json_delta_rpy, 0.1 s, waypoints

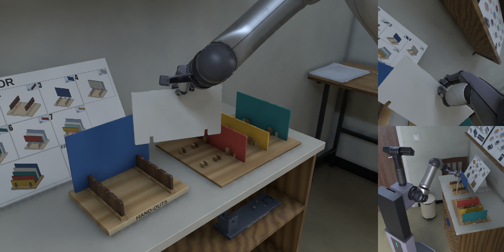R 574 -212 240, 27 -32 -91, 21 -90 38, 0, tips 15 51 95, 20 60 106, 6 60 107, -8 34 55. Base. Camera 506 524 524, 5 -90 -44, -100 -6 0

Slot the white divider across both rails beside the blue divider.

{"arm": {"position": {"x": 69.5, "y": 36.2, "z": -10.5}, "rotation": {"roll": -0.6, "pitch": 0.0, "yaw": 16.2}, "thumb": {"thumb_x": 1.7, "thumb_y": 9.6, "thumb_z": -7.2}, "index": {"index_x": -0.7, "index_y": -6.7, "index_z": -1.1}, "middle": {"middle_x": -0.4, "middle_y": -6.8, "middle_z": -2.0}, "ring": {"ring_x": 0.0, "ring_y": 0.0, "ring_z": 0.1}}, "base": {"forward": 0.3, "left": 0.1, "turn_left": 0.0}}
